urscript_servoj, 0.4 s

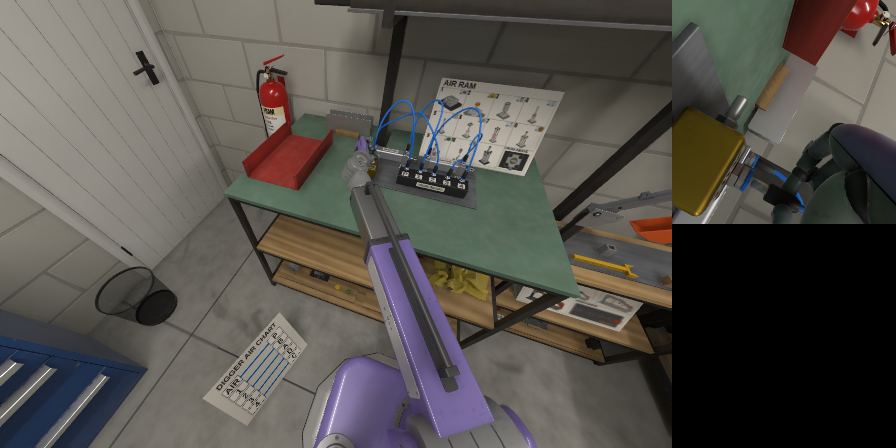R joints -32 94 152 -68 -33 -11, 805 316 916, 79 -58 -21, 60 80 5, 0, tips 18 36 104, 19 58 103, 7 32 70, -8 28 65, -17 31 57. Torso joints 420. Base. Head 20 50. Camera 28 198 1396, 60 22 -77, 34 -94 0
servoj([-0.5662, 1.6477, 0.152, -1.1920, -0.5834, -0.1931])
rq_move(255)
set_thumb([0.018, 0.036, 0.104])
set_index([0.019, 0.058, 0.103])
set_middle([0.007, 0.032, 0.070])
set_ring([-0.008, 0.028, 0.065])
set_little([-0.017, 0.031, 0.057])
set_torso([0.420])
set_base([0.000, 0.000, 0.0000])
set_head([0.3505, 0.8735])

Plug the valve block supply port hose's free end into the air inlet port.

servoj([-0.5655, 1.6356, 0.152, -1.2145, -0.5791, -0.1618])
rq_move(254)
set_thumb([0.021, 0.055, 0.091])
set_index([0.023, 0.040, 0.090])
set_middle([0.007, 0.032, 0.071])
set_ring([-0.008, 0.028, 0.063])
